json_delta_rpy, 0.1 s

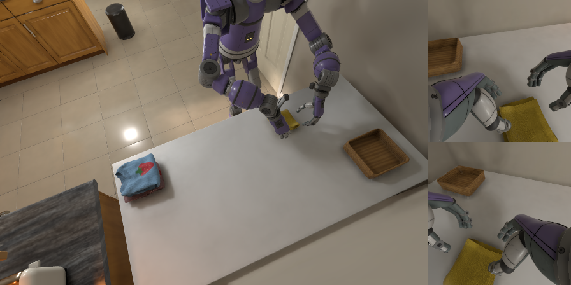R 556 -56 893, -36 42 -83, 92 5 -38, 59, tips 15 10 124, 21 84 125, 4 84 125, -13 84 122. L 552 55 893, -32 -45 -83, -93 -4 37, 59, tips 15 -10 124, 21 -84 125, 4 -83 125, -13 -84 122. Base. Camera 991 -527 1833, -46 10 -88, 38 92 -9

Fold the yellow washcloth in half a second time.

{"right": {"grip": 0.63}, "left": {"position": {"x": -0.4, "y": 0.0, "z": 0.1}, "grip": 0.63}}
